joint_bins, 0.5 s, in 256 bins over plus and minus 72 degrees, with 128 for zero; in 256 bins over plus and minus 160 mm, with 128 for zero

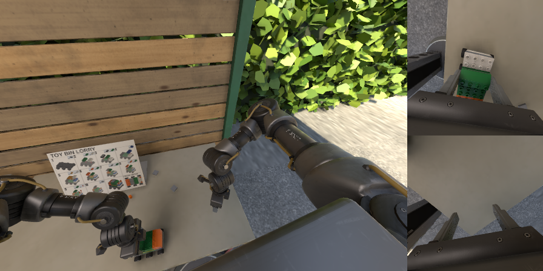R joints 81 20 -121 125 -66 -26 -43, 339 -169 151, 0 0 -100, 82 -58 0, 78. L joints 72 24 -124 122 -61 -34 -93, 309 191 96, 0 0 -100, 99 -11 0, 63. Torso joints 896. Base. Camera 128 -27 815, 68 -24 -70, -33 -94 0

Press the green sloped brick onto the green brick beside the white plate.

128 128 128 128 128 128 128 180 128 128 128 128 128 128 128 120 128 128 128 128
